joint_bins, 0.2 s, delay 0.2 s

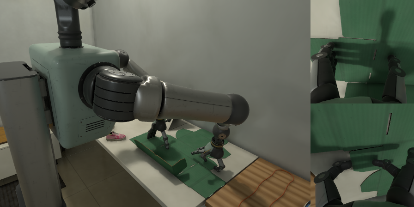R joints 78 24 -113 65 -49 6 43, 626 -161 6, 9 19 -98, -2 98 19, 45, tips 0 -33 128, 23 102 129, 0 30 131, -23 102 129. L joints 88 21 -127 81 -53 3 -118, 550 160 17, 0 1 -100, 1 -100 -1, 126, tips 0 76 145, 23 -74 146, 0 -74 147, -23 -74 146. Torso joints 813. Base. Camera -161 -653 702, 59 71 -38, 78 -63 2

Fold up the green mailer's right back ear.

131 131 129 134 126 127 129 95 128 128 128 128 128 128 128 128 128 128 128 128 128 128 128 129 128 128 128 236 128 128 128 128 128 128 128 128 128 128 128 128 128 128 128 128
